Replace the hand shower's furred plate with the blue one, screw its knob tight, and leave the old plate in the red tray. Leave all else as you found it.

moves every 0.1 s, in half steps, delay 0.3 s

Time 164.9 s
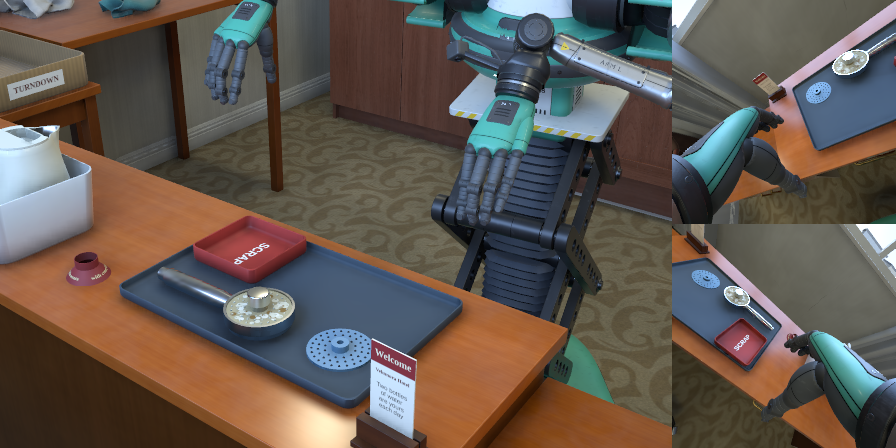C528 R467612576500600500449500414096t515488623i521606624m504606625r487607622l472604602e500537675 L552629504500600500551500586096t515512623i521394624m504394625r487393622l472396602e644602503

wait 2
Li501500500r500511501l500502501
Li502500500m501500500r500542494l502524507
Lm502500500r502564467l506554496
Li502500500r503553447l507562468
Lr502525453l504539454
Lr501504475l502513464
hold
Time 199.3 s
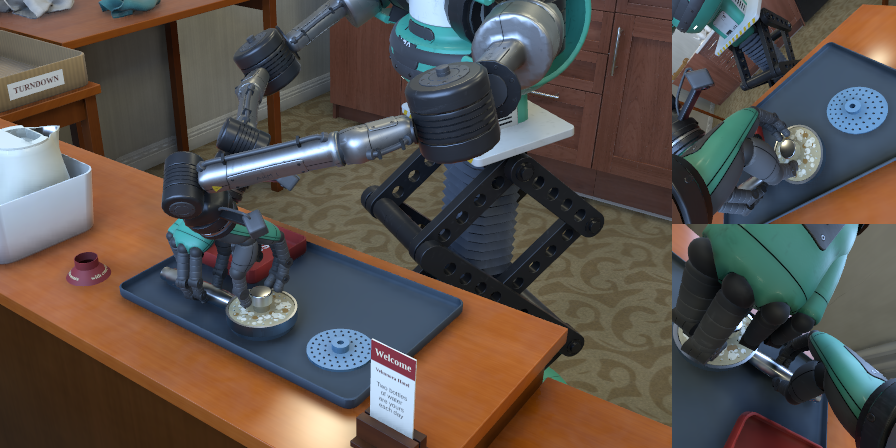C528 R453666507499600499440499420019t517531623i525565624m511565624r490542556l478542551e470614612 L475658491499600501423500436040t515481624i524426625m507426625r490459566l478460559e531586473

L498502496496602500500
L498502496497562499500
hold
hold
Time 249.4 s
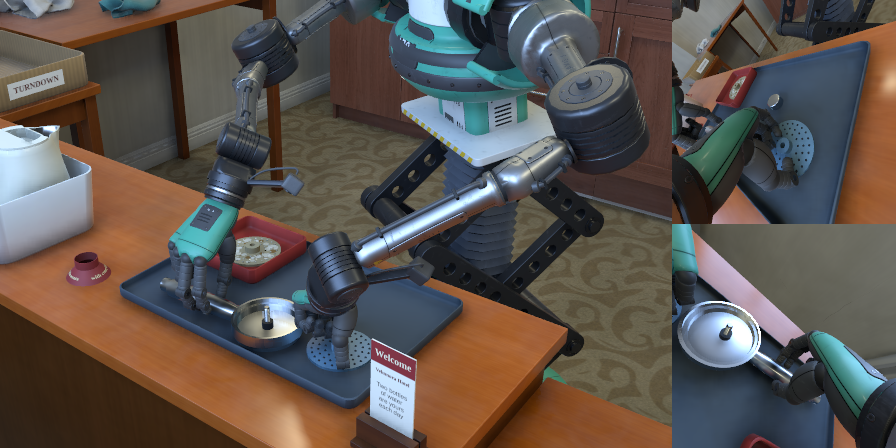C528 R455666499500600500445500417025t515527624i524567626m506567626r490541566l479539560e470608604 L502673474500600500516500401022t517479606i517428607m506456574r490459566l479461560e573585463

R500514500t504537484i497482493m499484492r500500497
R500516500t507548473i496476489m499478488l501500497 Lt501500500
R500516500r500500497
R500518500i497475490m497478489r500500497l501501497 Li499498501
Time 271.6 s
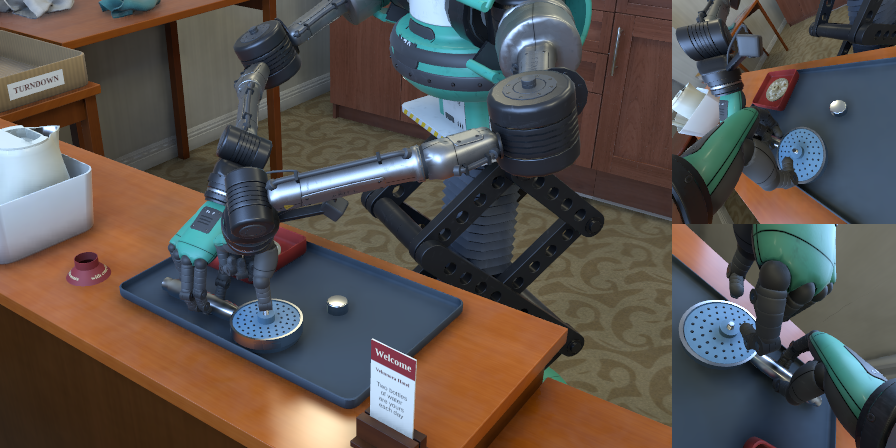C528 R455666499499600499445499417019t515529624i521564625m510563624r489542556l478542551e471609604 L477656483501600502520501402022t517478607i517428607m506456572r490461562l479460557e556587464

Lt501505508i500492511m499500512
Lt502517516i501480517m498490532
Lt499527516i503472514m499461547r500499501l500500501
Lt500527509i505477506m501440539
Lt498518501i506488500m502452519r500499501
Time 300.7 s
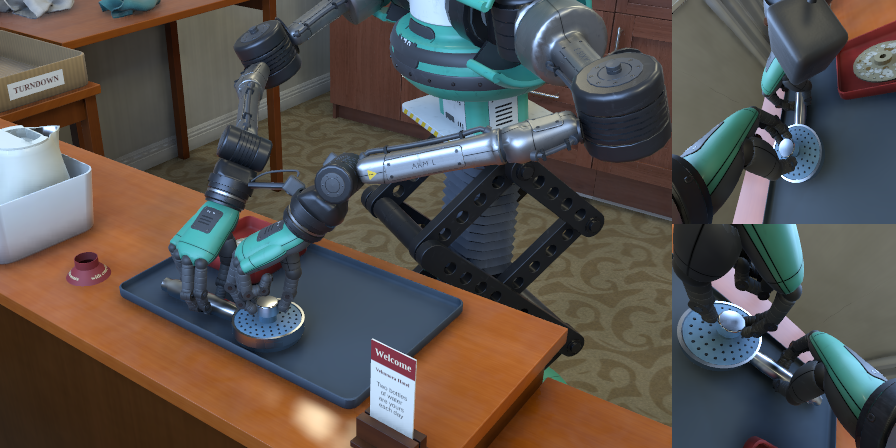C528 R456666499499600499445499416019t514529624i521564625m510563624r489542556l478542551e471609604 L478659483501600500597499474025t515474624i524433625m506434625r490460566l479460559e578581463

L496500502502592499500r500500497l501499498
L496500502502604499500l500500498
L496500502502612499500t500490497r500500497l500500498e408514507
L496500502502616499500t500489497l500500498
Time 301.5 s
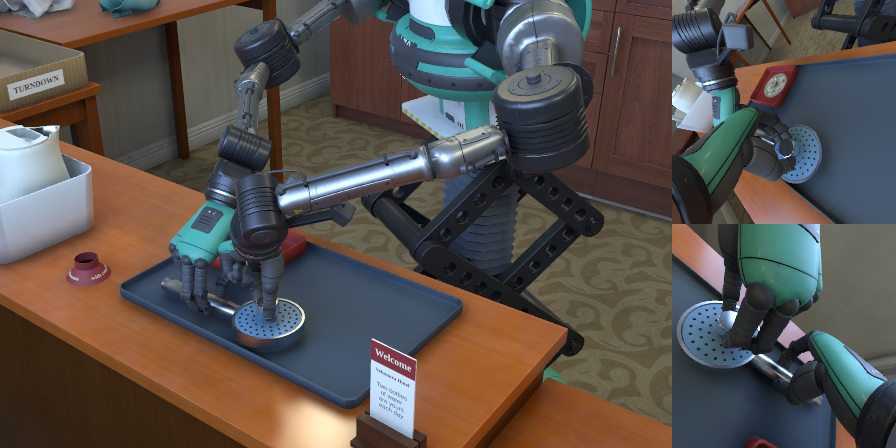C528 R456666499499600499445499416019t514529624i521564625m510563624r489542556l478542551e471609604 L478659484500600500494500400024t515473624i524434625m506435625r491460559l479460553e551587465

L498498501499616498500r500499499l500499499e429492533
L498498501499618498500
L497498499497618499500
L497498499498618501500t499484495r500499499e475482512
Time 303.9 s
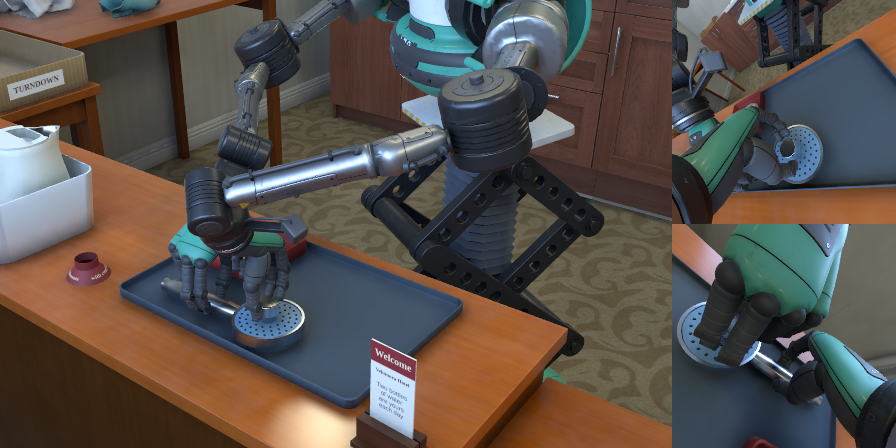C528 R456666499499600499445499416019t514529624i521564625m510563624r489542556l478542551e471608604 L478658484501600499485499401040t515480624i524426625m507426625r490459563l479460557e550586465

L501502497499392503500l500500501
L501504497499406503500r500500501
L500504500499414503500
L500502500501420502500l500501501
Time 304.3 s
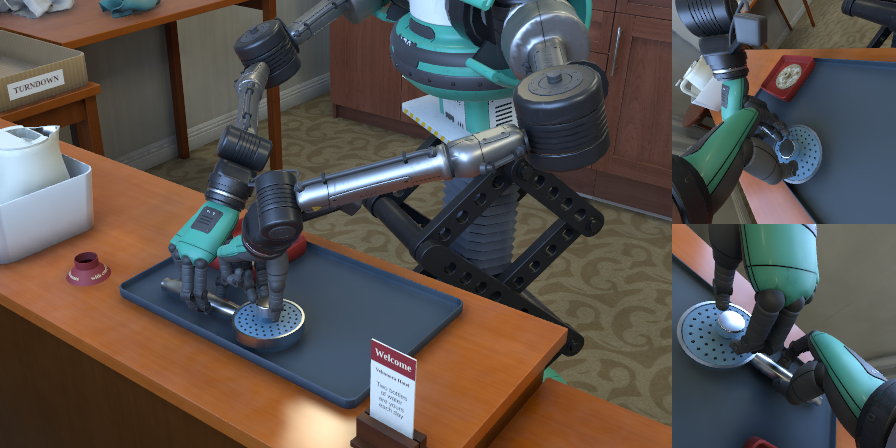C528 R456666499499600499445499416019t514529624i521564625m510563624r489542556l478542551e471608604 L478658483501600499561499421040t515481624i524426625m507426625r490459565l479460558e570584462

L498500501501424502500
L498502501500428500500
L497502499500446500500l501500500
L497500497
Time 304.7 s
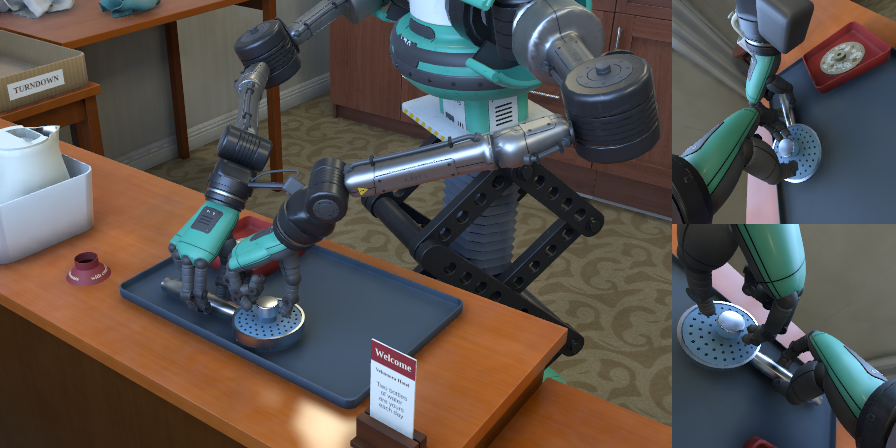C528 R456666499499600499445499416019t514529624i521564625m510563624r489542556l478542551e471608604 L478659483501600500597499475040t515481624i524426625m507426625r490459566l478461559e579582463

hold
L498502496500500500500
hold
hold
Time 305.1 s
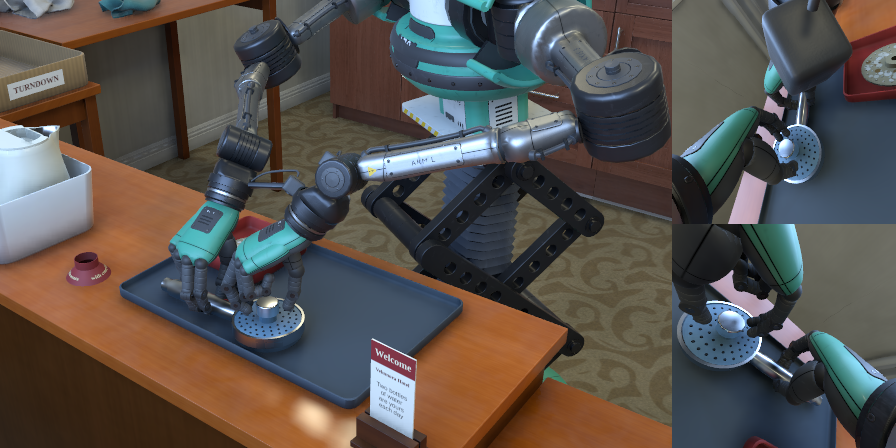C528 R456666499499600499445499416019t514529624i521564625m510563624r489542556l478542551e471608604 L478658483500600500600500498040t515481624i524426625m507426625r490459566l479461559e579582463

L497502499500502500500t500497500i500504500m500504500
L497502499500504500500t500491500i500510500m500510500
L497502499500508500500t500498500i500501500m500501500
L499502498502516499500t500492499i500503499m500503499r500500498l500500499
L499502498501538497500t500502500i500504500m500504500r499500500l500500501e490492497
L497502499501558497500t500497500i500504500m500504500l500499500
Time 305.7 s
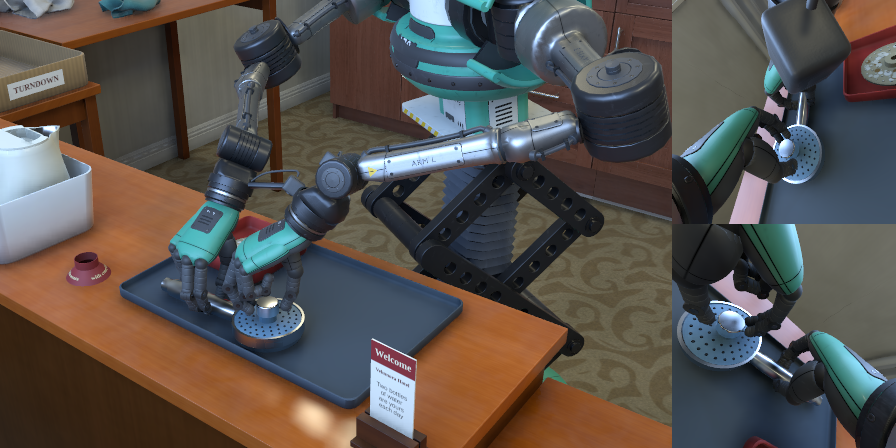C528 R456666499499600499445499416019t514529624i521564625m510563624r489542556l478542551e471608604 L478659483500600499600500494030t515476624i524431625m507431625r490459566l479461559e580582463

L495500498500570500500t500493498i499506499m500505498r500500498l500499498
L497502499502578499500t501485496i499508498m499506497
L497502499502586499500t501485496m499506497r500500497
L496500502503594501500t501485497i499510498m500508498r500500497l501500498
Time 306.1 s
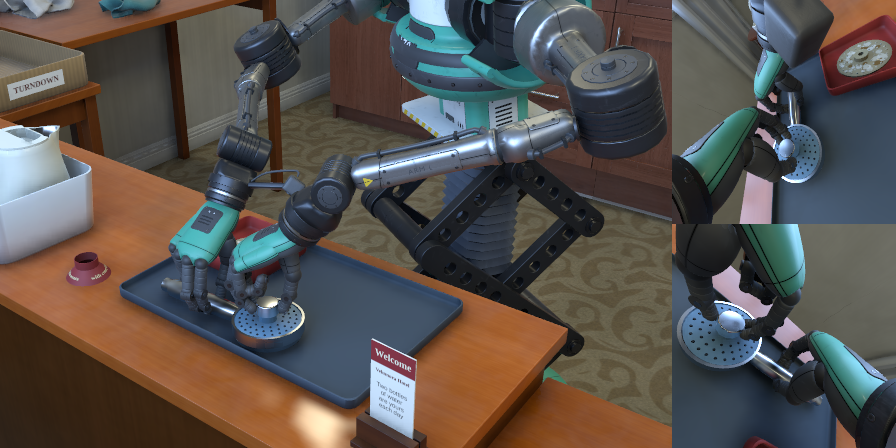C528 R456666499499600499445499416019t514529624i521564625m510563624r489542556l478542551e471609604 L478659483501600499590499456025t515474624i523433625m506434625r490459565l479460558e577581463

L496500502503604501500r500500497l501499498
L496500502502612499500t501485496l501499498e408514507
L498500501500616500500r500500497l500500498
L498500501500618500500
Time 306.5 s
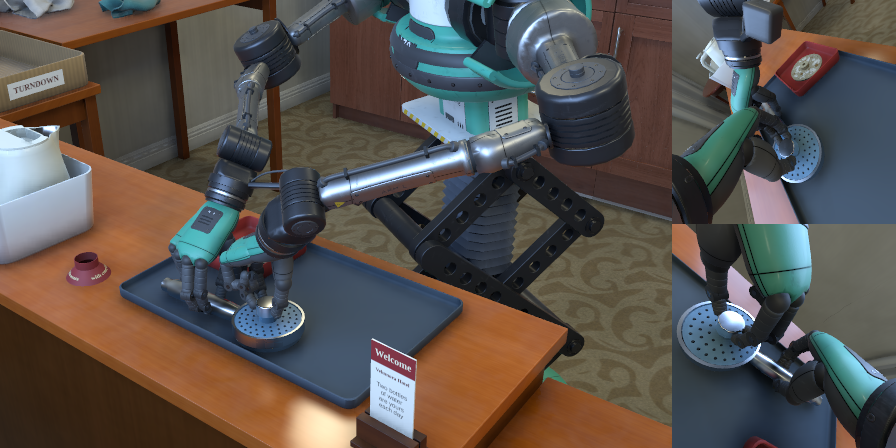C528 R456666499499600499445499416019t514529624i521564625m510563624r489542556l478542551e471609604 L478659483500600500543500410024t515473624i524434626m506435625r490459561l479460555e565584463

L498500501499618498500r500499497l500500498e397506529
L498500501499618498500
L497500499497616499500m500505498r500499498l500499498
L497500499497616499500e429492533
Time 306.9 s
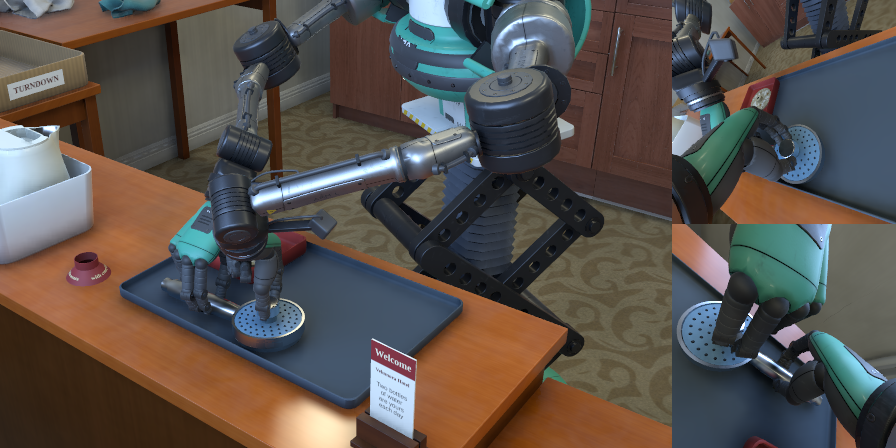C528 R456666499499600499445499416019t514529624i521564625m510563624r489542556l478542551e471609604 L478659484500600500464500407024t515474624i524434626m506436625r490459558l479460553e545587466

L497498499497618499500r499499498l500499498
L497498499497618499500
L498500501497618499500e474482515
L497500499498604501500
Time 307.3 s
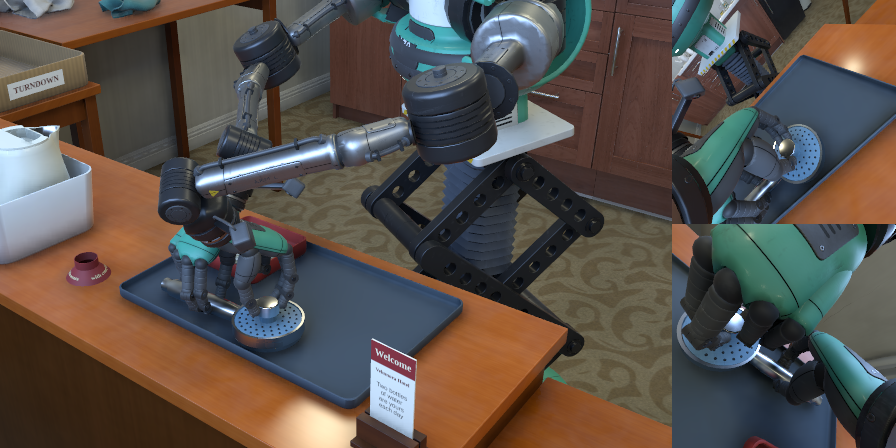C528 R456666499499600499445499416019t514529624i521564625m510563624r489542556l478542551e471609604 L478659484500600501408500462024t516473624i524434626m507436625r490458556l478458551e531586473

L497498499500564500500
hold
L497498497498504501500
hold
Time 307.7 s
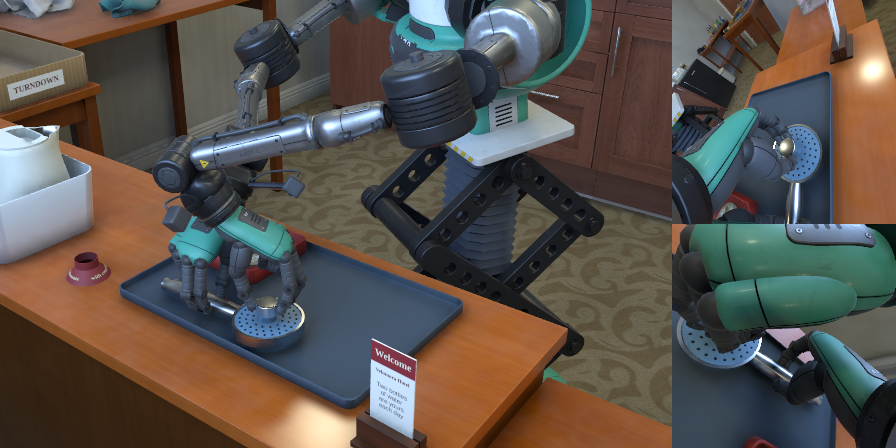C528 R456666499499600499445499416019t514529624i521564625m510563624r489542556l478542551e471609604 L478659484501600501402501518024t516473624i524433626m507435625r490458556l478458551e528583475

L497498499t499486496i499508497r500499500
L497498499500494500500t500494499i500504499m500502499
L497498499500486500500t500501500i500499500m500499500r500501500
L497500499500456500500r500501500
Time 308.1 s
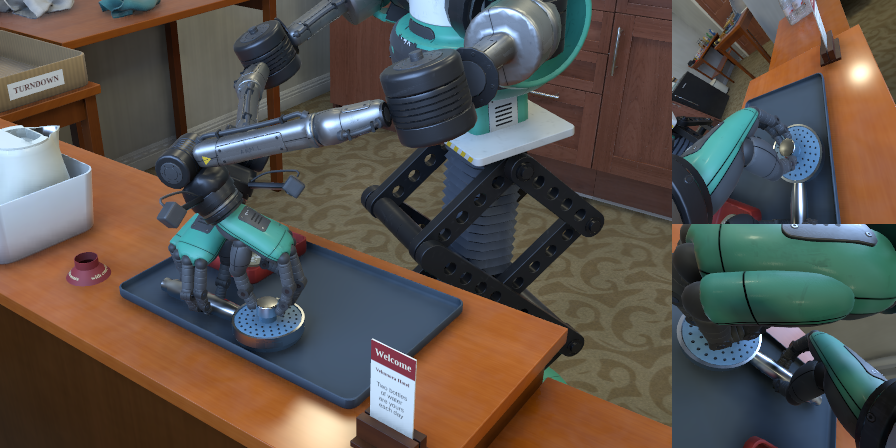C528 R456666499499600499445499416019t514529624i521564625m510563624r489542556l478542551e471609604 L478659484501600500402501519024t516473624i524433626m507435625r490458556l478458551e528583475

L497500497498418501500t500502500i499498500m500499500e507510497
L497502497500392500500t500502500i500498500m500498500
L498502496501384502500t501504500i500496500m500496500
L500504496501384502500t500506500i500493500m500492500r500501502l500501504e549508472
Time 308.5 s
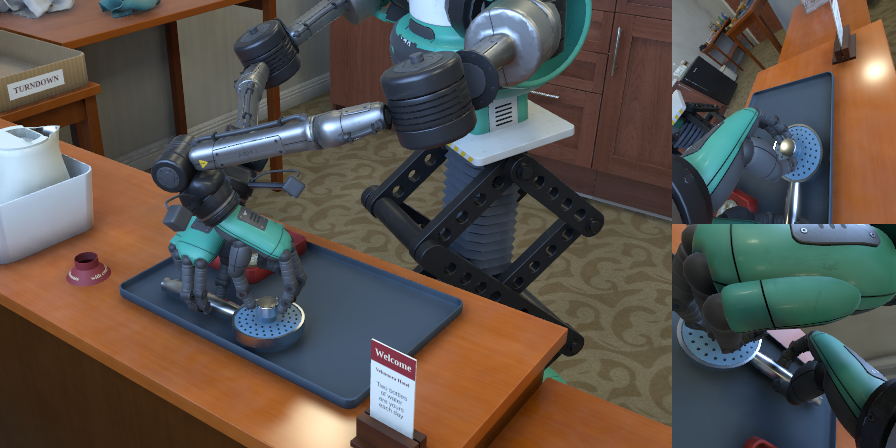C528 R456666499499600499445499416019t514529624i521564625m510563624r489542556l478542551e471609604 L478659484501600500401500489028t516475624i524431626m507433625r490458556l478458551e528585475

L498502496500384500500t499504500i500495500m500494500r500501506l500501503
L498502496500384500500i500498499r500501505l501502506
L500502496501384502500l500500503e592496465
L500502496501382502500r500499504l500500503
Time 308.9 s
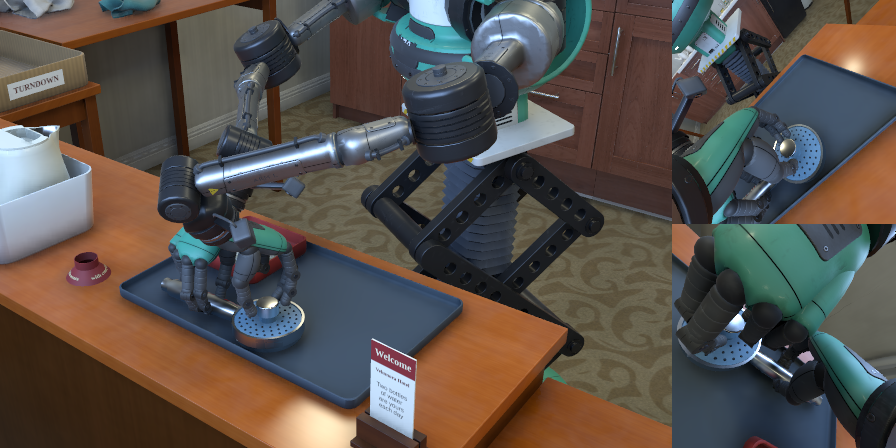C528 R456666499499600499445499416019t514529624i521564625m510563624r489542556l478542551e471609604 L478659484500600499439500421039t516480624i524425626m507426625r490459558l478459553e537587470

L500502496501382502500l500500502
L501504497501384502500
L501502497501384502500r500500502
L501504497500392500500l500500501e587478495
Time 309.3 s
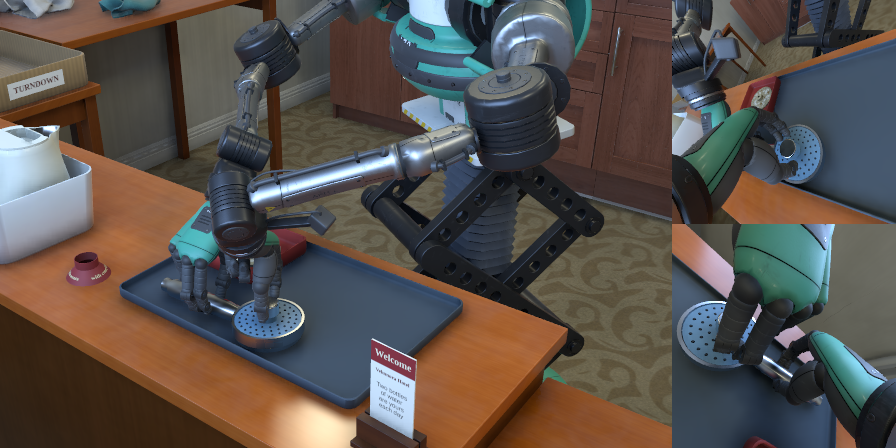C528 R456666499499600499445499416019t514529624i521564625m510563624r489542556l478542551e471609604 L478659484501600499516499401040t515480624i524425625m507426625r490459564l478460557e556586464

L501504497498404501500r500501501
L500502500499414503500r500501501
L500502500499422503500l501501501
L500500500501426502500
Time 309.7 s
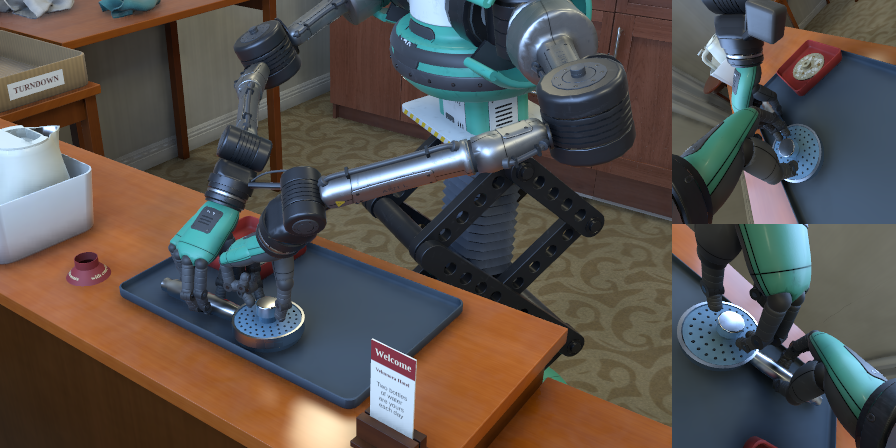C528 R456666499499600499445499416019t514529624i521564625m510563624r489542556l478542551e471609604 L478659483501600499583498445040t515480624i524425625m507426625r490459566l478460559e572582462

L498500501501428502500
L497502499501446502500
L497502497500472500500
hold
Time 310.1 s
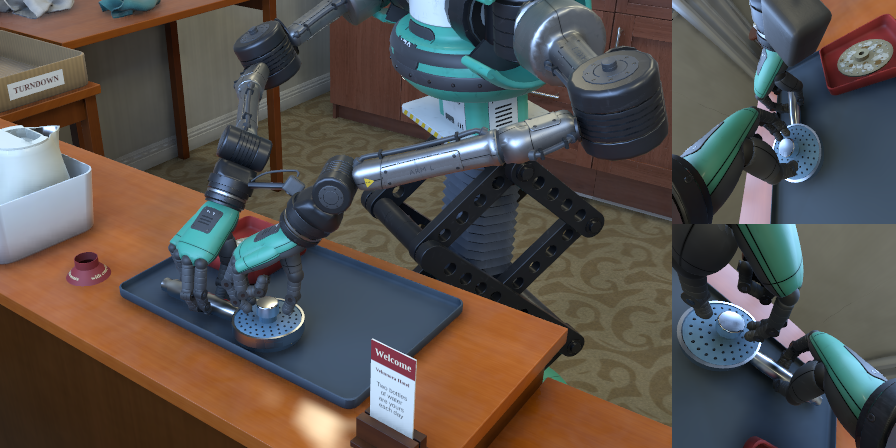C528 R456666499499600499445499416019t514529624i521564625m510563624r489542556l478542551e471609604 L479659484501600500599499486040t515480624i524425625m507426625r490460566l479461559e579582463

hold
L497502499500502500500t500499500m500501500
L497502499500506500500t500494500i500506500m500507500
L497502497500510500500t500489500i500511500m500511500
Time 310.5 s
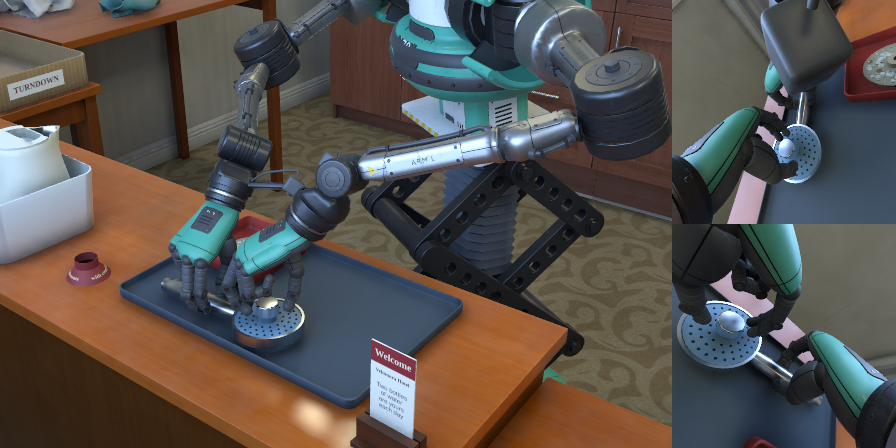C528 R456666499499600499445499416019t514529624i521564625m510563624r489542556l478542551e471609604 L478659483500600500600500498040t515480624i524425625m507426625r490460566l479461559e579582463

L497502497500516500500m500505500
L499502498501536497500t500496500i500504500m500505500
L499502498501558497500i499500500m499502499
L497502499502572499500t501491498i499504499m499506498r500500498l500500498
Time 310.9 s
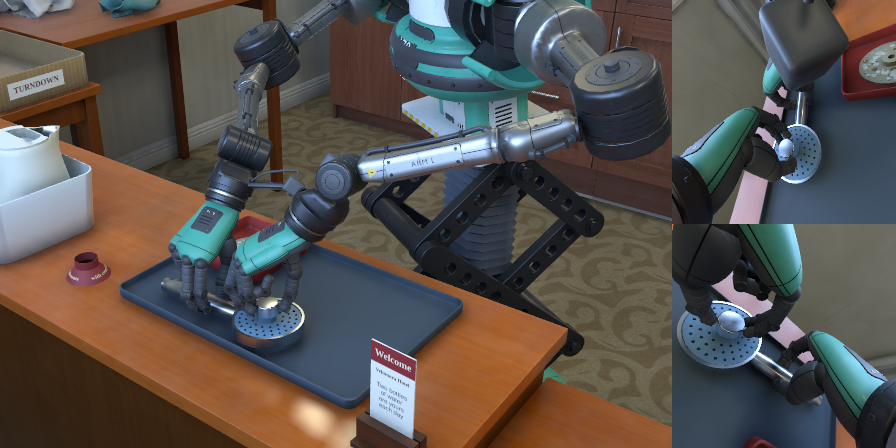C528 R456666499499600499445499416019t514529624i521564625m510563624r489542556l478542551e471609604 L478659483500600500600500492026t515474625i524433625m507434626r490460566l479461559e579582463

L497502499502580499500t501485496i499508498m499508497r500500497
L498502501502586499500t501484495i499509497m500508497l501500497
L496500502503592501500t500483495i499511497m500510497r500500497e441506498
L496500502503602501500r500500497l501499497
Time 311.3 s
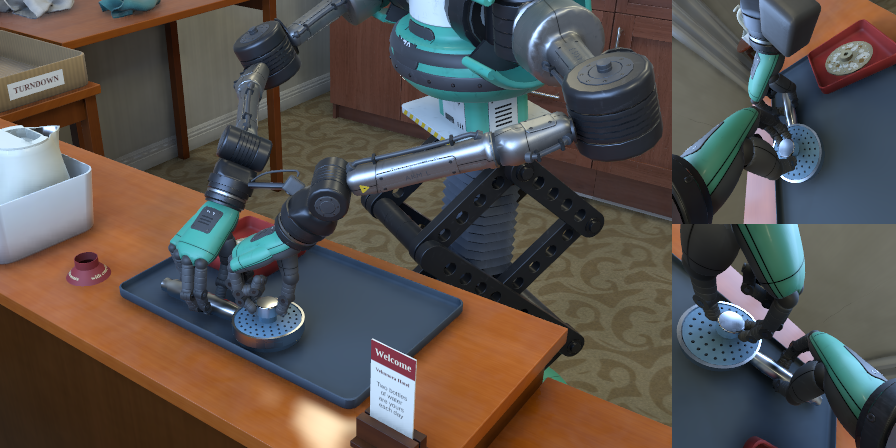C528 R456666499499600499445499416019t514529624i521564625m510563624r489542556l478542551e471609604 L478659483501600500582499443024t516472624i524433625m506435625r490460564l479461558e575582463

L496500502500612500500m500509497
L496500502500618500500r500500497l500500498e396512514
L498498501500618500500i498509498m500508497r500500497l500500498
L497498499499618498500
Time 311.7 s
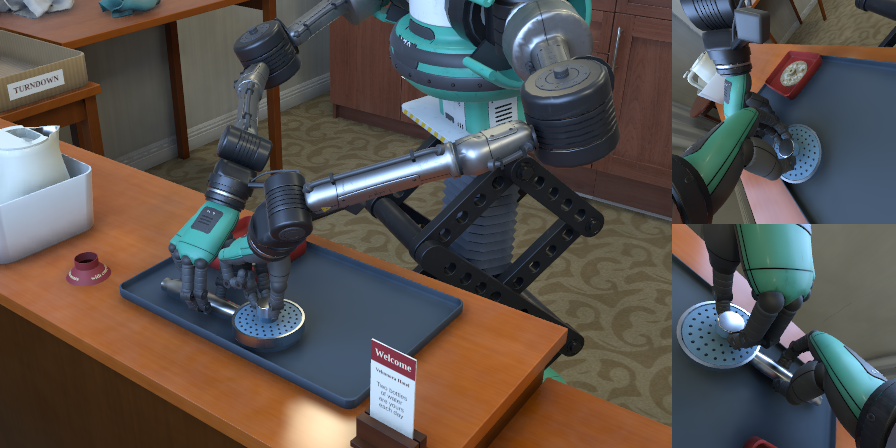C528 R456666499499600499445499416019t514529624i521564625m510563624r489542556l478542551e471609604 L478659483500600500524500403023t515473624i524434625m506436625r490460561l479460555e561585463

L498500501499618498500e404504535
L496500502499618498500r500499498l500499498
L498498501497616499500
L498498501497616499500e442488528
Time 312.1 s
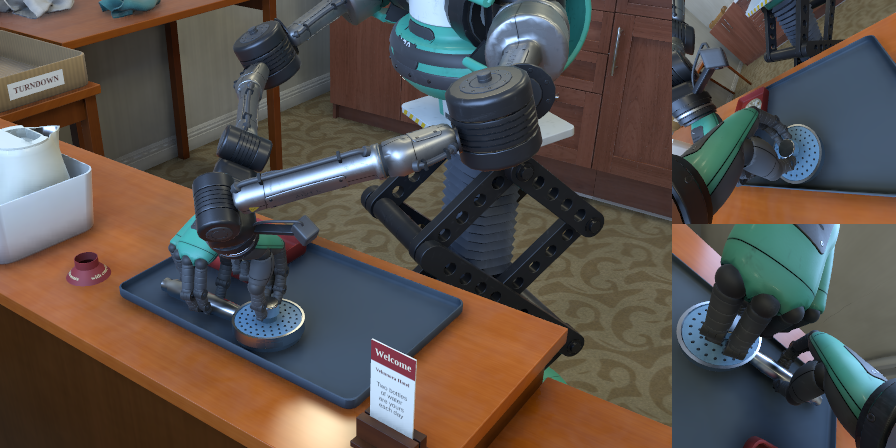C528 R456666499499600499445499416019t514529624i521564625m510563624r489542556l478542551e471609604 L478659484500600501455500411023t515473624i523434625m506436625r490460559l479460553e541587468

L497498499497618499500
L497498499497618499500r499499499l500499499
L497498499498604501500e487480505
L497498499498564501500
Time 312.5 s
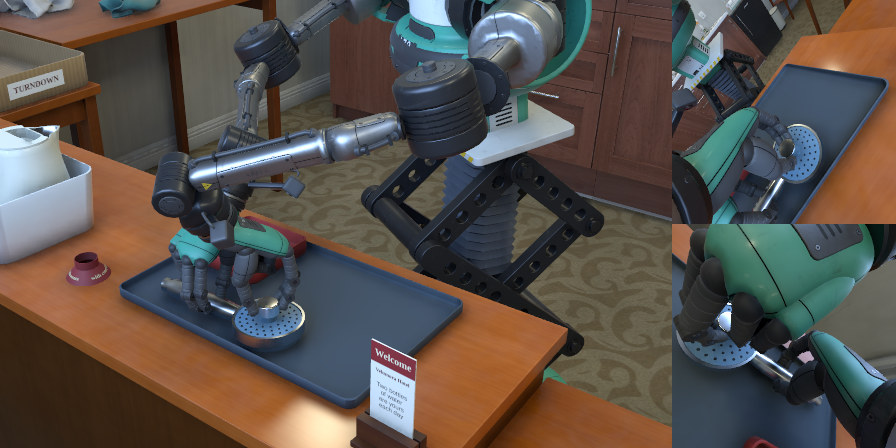C528 R456666499499600499445499416019t514529624i521564625m510563624r489542556l478542551e471609604 L478659484501600501402501481023t516473624i523434625m506436625r490459557l478459551e529585474

Lt499483495r500498499
hold
hold
L497498497500492500500t499489497i500506498m500505498
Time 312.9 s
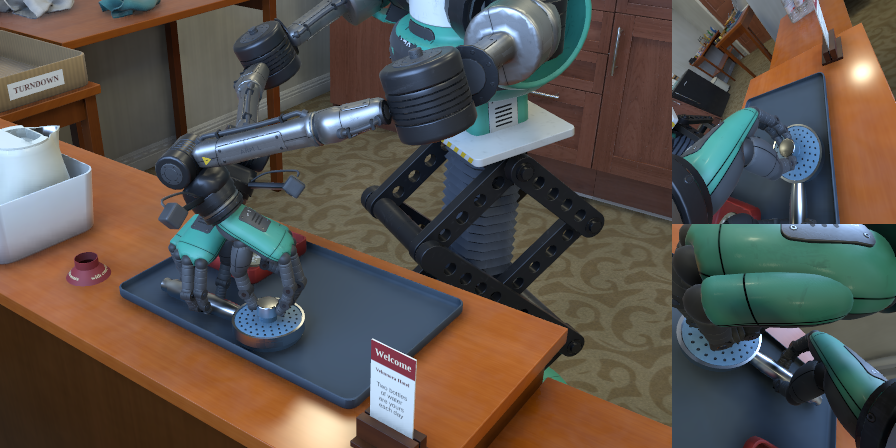C528 R456666499499600499445499416019t514529624i521564625m510563624r489542556l478542551e471609604 L478659484501600500402501519023t516473624i523433626m506436625r490458556l478458550e528583475

L497498497500478500500t500497500i500501500m500501500r500501500
L495498498499444503500t500501500i500499500m500499500
L497500497499408503500t501502500i499498500m500499500
L497500497498388501500t501502500i499498500m500499500e523512488
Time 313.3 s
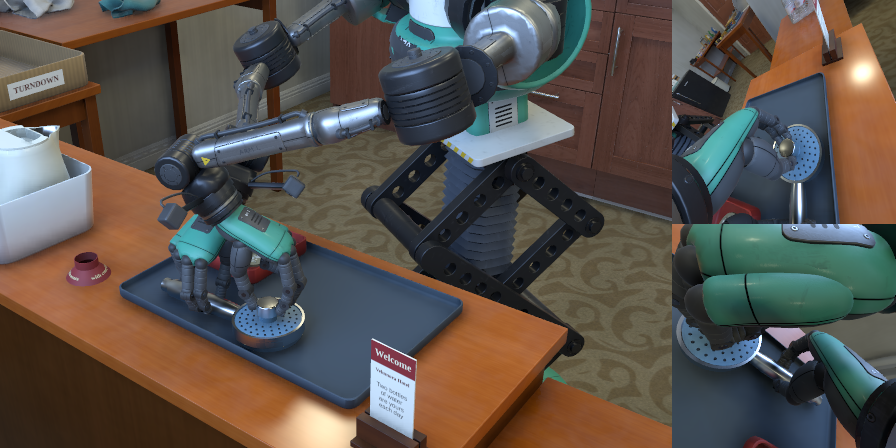C528 R456666499499600499445499416019t514529624i521564625m510563624r489542556l478542551e471609604 L478659484501600500401501512024t515473624i524433626m506435626r490457556l478458550e527583475

L498502496500384500500t501502500i499498500m500498500
L498502496500384500500t501506500i500494500m500492499r500501502l500501501
L500504496501384502500t500506500i500494500m500492499r500501503l500501503e568504466
L498504494501384502500i501497500r500501507l501502506
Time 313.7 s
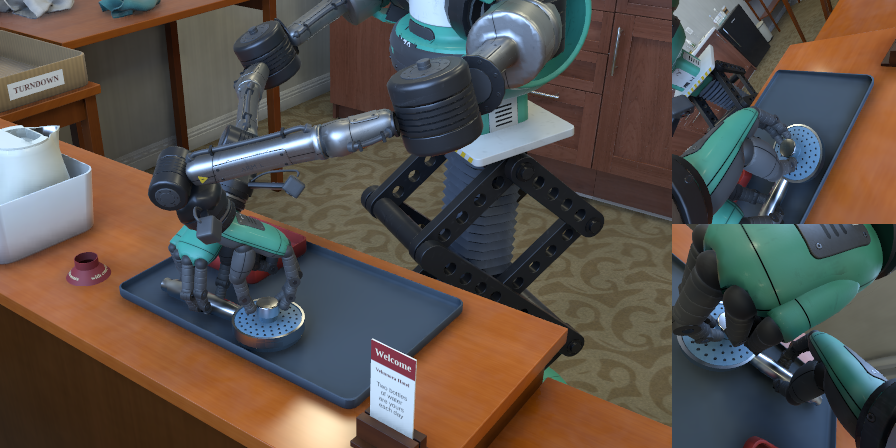C528 R456666499499600499445499416019t514529624i521564625m510563624r489542556l478542551e471609604 L478659484500600499422500437030t516476625i523430626m506432626r490458556l478458550e532586473

L498502494501384502500t499501500m500498500r500501506l501501504
L500504496500382500500e602492469
L503502497500382500500r500500502l500500502
L501502497499384503500r500500502
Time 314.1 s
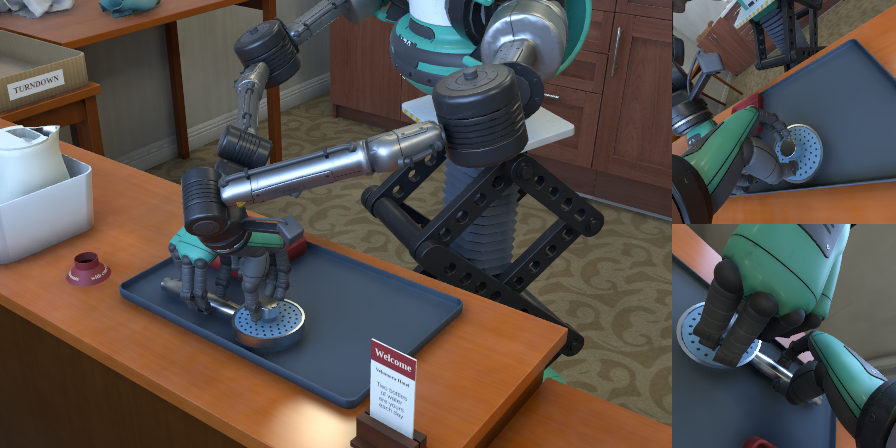C528 R456666499499600499445499416019t514529624i521564625m510563624r489542556l478542551e471609604 L477659484501600499491500400041t515481625i524425626m506425625r490460562l479460556e546586466

L501504497499386503500r500500502
L501504497499396503500r500500502l500500502
L501502497499408503500
L500502500499416503500r500500501
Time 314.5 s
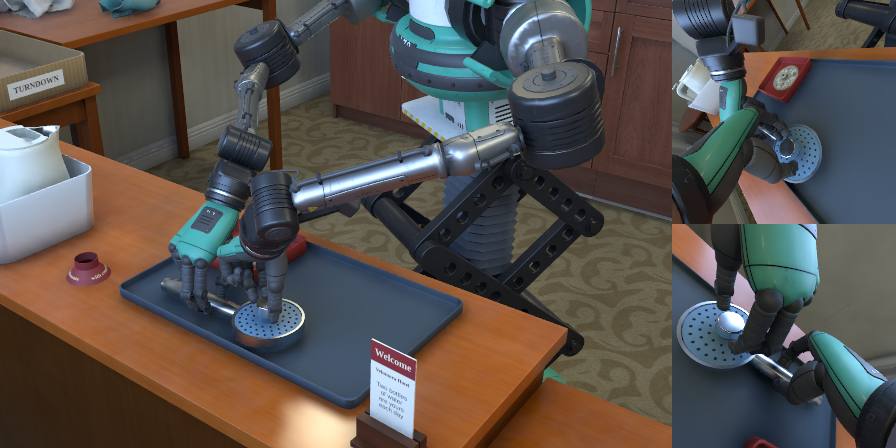C528 R456666499499600499445499416019t514529624i521564625m510563624r489542556l478542551e471609604 L478659483502600500566499425040t515481625i524426626m506425625r490460565l478460557e567584462

L500502500501422502500l501500501
L498502501501426502500
L497502499500432500500
L497500499500454500500
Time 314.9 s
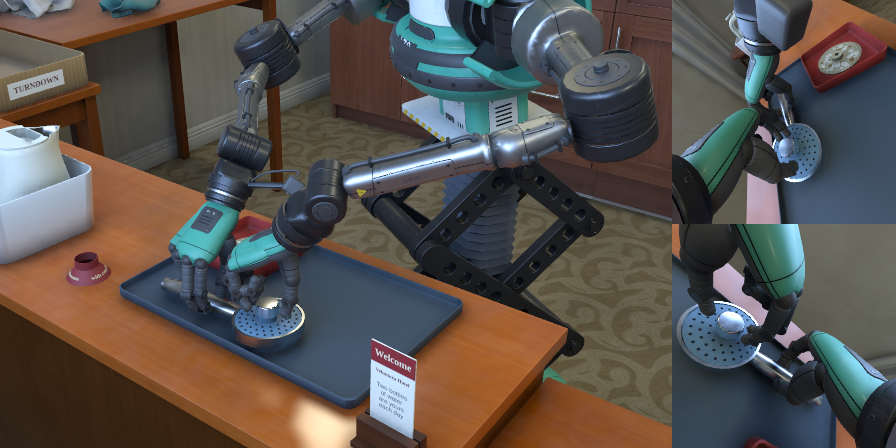C528 R456666499499600499445499416019t514529624i521564625m510563624r489542556l478542551e471609604 L478659483501600500596499472040t515481625i524426626m506425625r490460566l479460559e578582463

L497500497
L497502497500496500500
hold
hold
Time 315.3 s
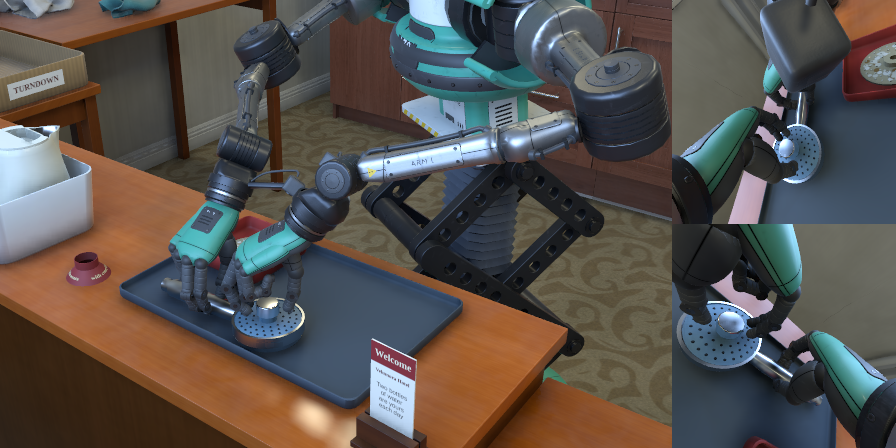C528 R456666499499600499445499416019t514529624i521564625m510563624r489542556l478542551e471609604 L478659484501600500600499498040t515481625i524426626m506425625r490460566l479460559e579582463

L499502498500502500500t500494500i500507500m500506500
L499502498500504500500m500511500
L499502498500508500500i500507500m500511500
L497502499500516500500t500495500i500506500m500505500e497492499
L499502498501538497500t500495500m500500499
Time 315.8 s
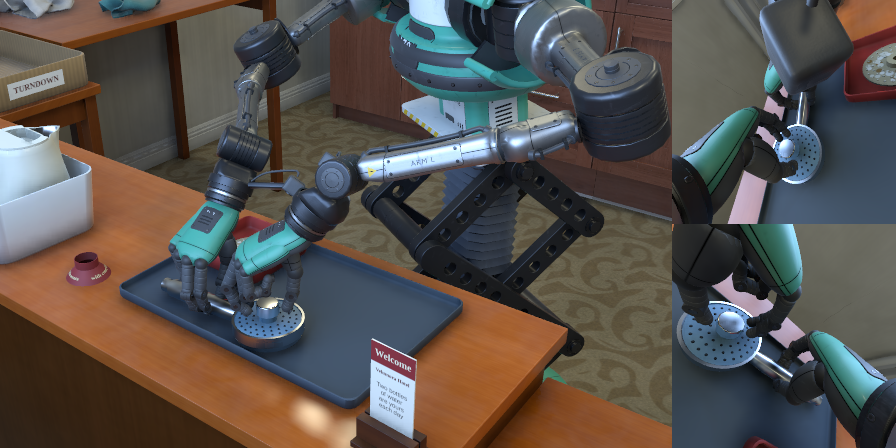C528 R456666499499600499445499416019t514529624i521564625m510563624r489542556l478542551e471609604 L478659483500600500600500497031t515477625i524431626m506430625r490460566l479460559e579582463

L499502498501558497500t500497499i499504499m500503499
L497502499502570499500t501491498i499507498m500506498r500500498l500500499
L497502499502580499500t501486496i498510497m500510497r500500497l500500497
L497502499502586499500t501483495i499511497
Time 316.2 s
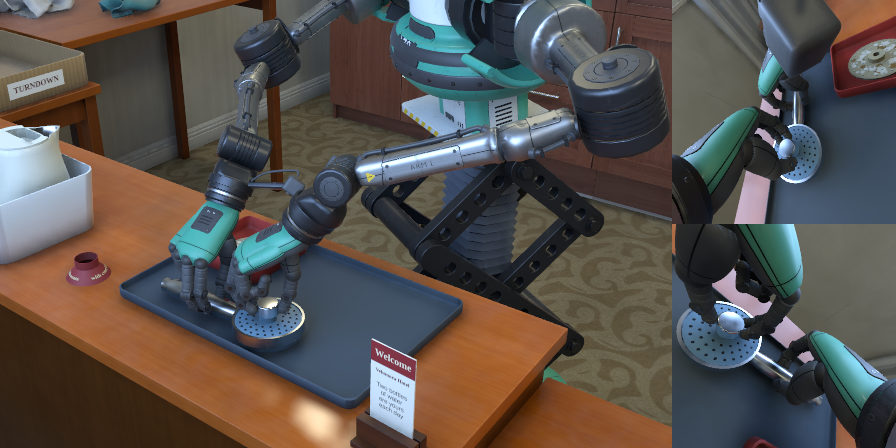C528 R456666499499600499445499416019t514529624i521564625m510563624r489542556l478542551e471608604 L478659483501600500595499468026t515474625i524433626m506434625r490460566l479460559e578581463

L498500501502594499500r500500497
L498500501502604499500r500500497l501500498e423510501
L498500501500612500500t501487496i498509497l501499498
L496500502500616500500t501490497i498507498m499506498r500500497l500499498
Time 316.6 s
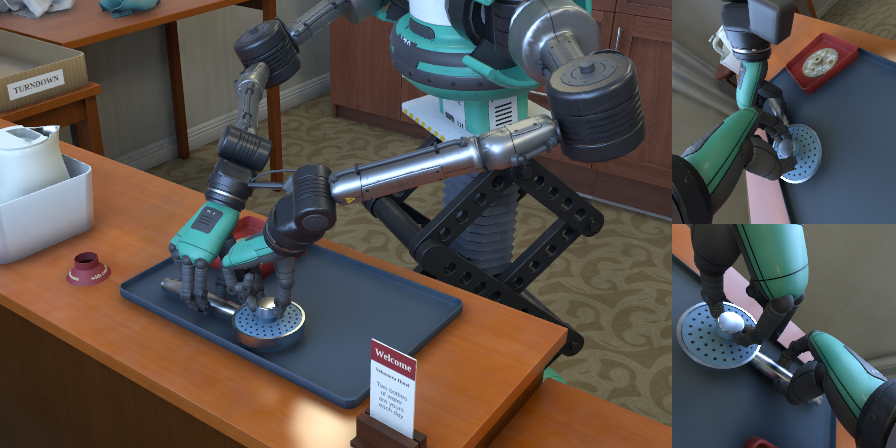C528 R456666499499600499445499416019t514529624i521564625m510563624r489542556l478542551e471609604 L478659483501600500560499420023t515473624i524434626m507435625r490460562l479460556e569583462

L498500501502618499500r500500497l500500498e395510523
L497498499501618497500t501487497l500500498
L497498499499618498500t501485496i499508498m500506498r500499498l500499498
L497500499497616499500t501483495i499509497m500507497l500499498e417498534
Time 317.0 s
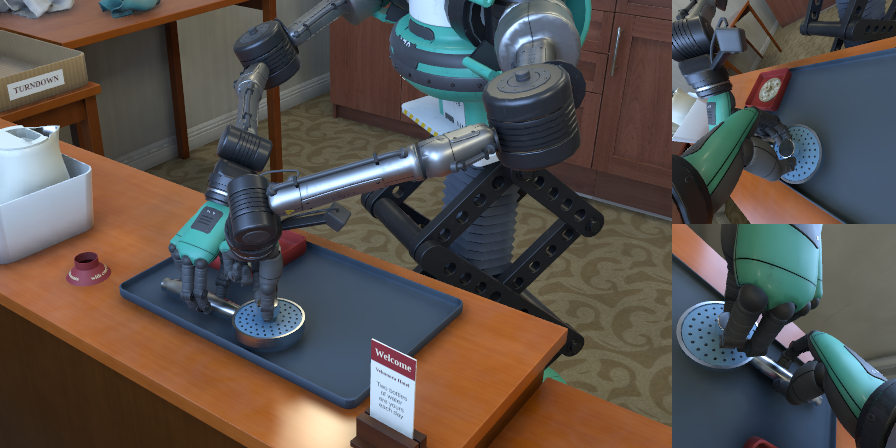C528 R456666499499600499445499416019t514529624i521564625m510563624r489542556l478542551e471609604 L478659484500600501484501401024t515474624i523434626m506436625r490460559l479460554e550586465

L498498501500616500500r499499498
L497498499499618498500r499499499l500499499
L497498499497618499500e460484523
L498498501498618501500
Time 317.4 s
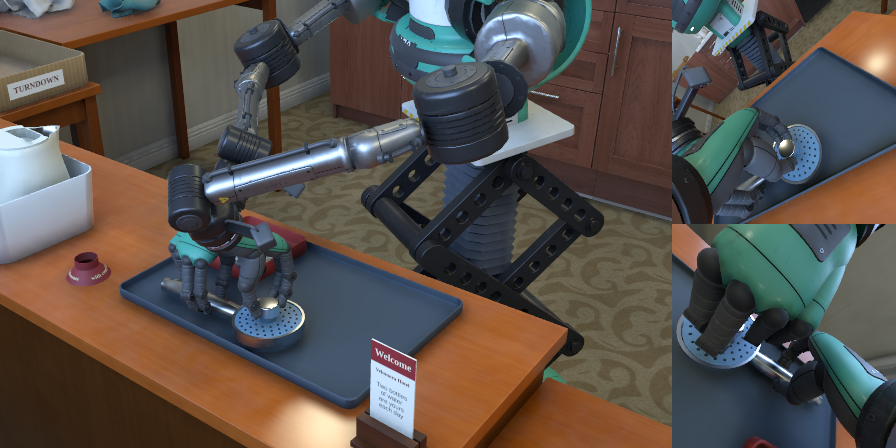C528 R456666499499600499445499416019t514529624i521564625m510563624r489542556l478542551e471609604 L478659484500600501418501443023t516474624i524434625m506437625r490459557l479459552e534586472

L498498501498604501500t500484496r500498499
L497498499498564501500
hold
hold
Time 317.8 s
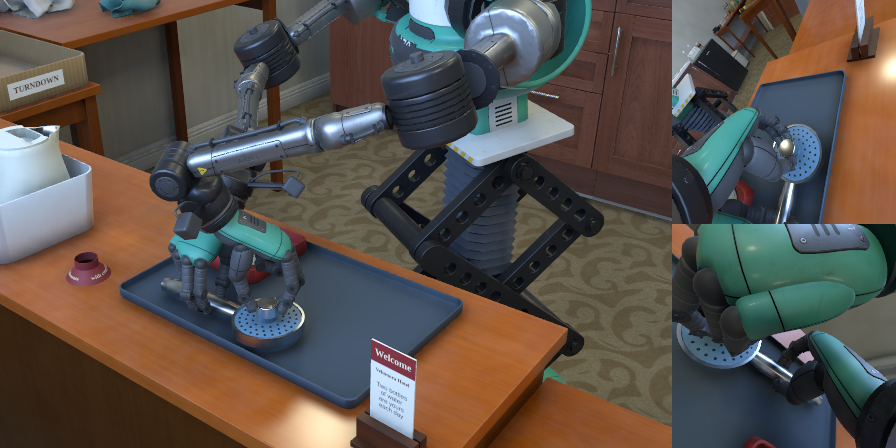C528 R456666499499600499445499416019t514529624i521564625m510563624r489542556l478542551e471609604 L478659484501600501400500508023t516473624i524434625m506437625r490458557l478458551e528583475

L497500499500498500500t499488497i499508498m500505498
L497500499500496500500t499495499i500504499m500502499
L497500499500492500500t500501500i500499500m500501500
L496500500500482500500m500499500
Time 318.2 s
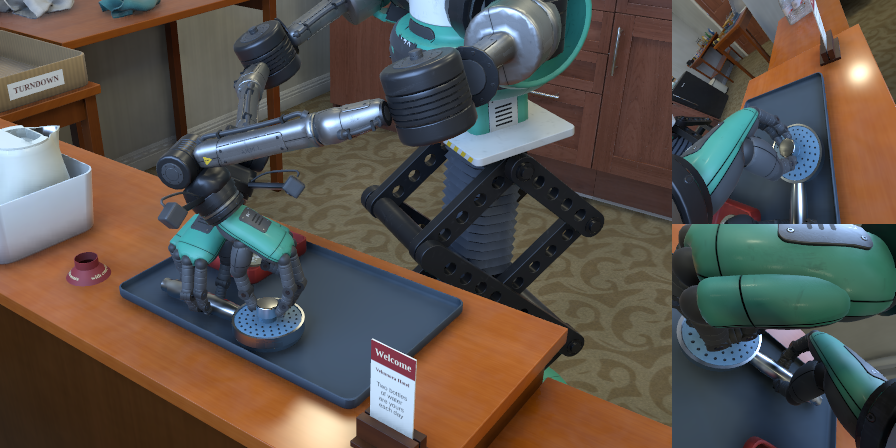C528 R456666499499600499445499416019t514529624i521564625m510563624r489542556l478542551e471609604 L478659484501600500402501518023t516473624i524433625m506436625r490457556l478458551e528583475

L497502499500446500500t500502500i499498500m500499500e500504500
L497502499500410500500t500502500i500498500m500498500
L498502496500388500500t500504500i500497500m500496500
L498502496500384500500t500506500i500494500m500492500r500502503l501502503e537512479
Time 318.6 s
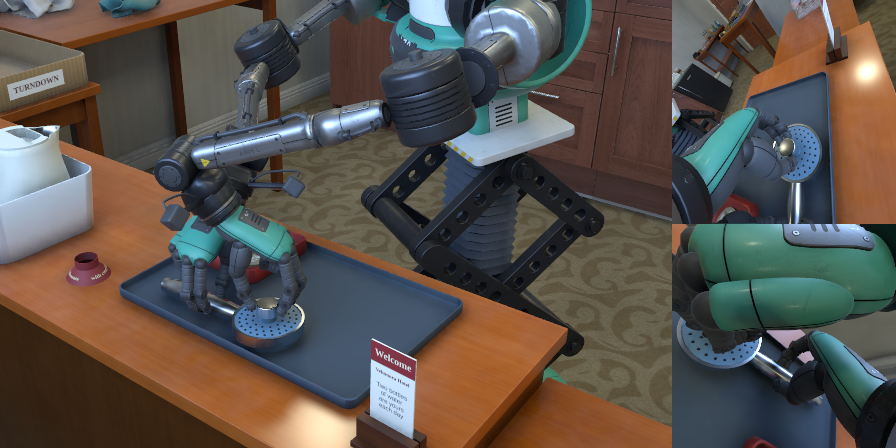C528 R456666499499600499445499416019t514529624i521564625m510563624r489542556l478542551e471609604 L478659484500600500400500502027t516475624i524431626m506434625r490457556l478458551e528584475

L498502494500382500500t500505500i500496500r500503504l500501503
L498502494501382502500t500503500r500501505l500501504
L500504496501382502500r500501503l500501502e584500464
L500504496501384502500l501503504
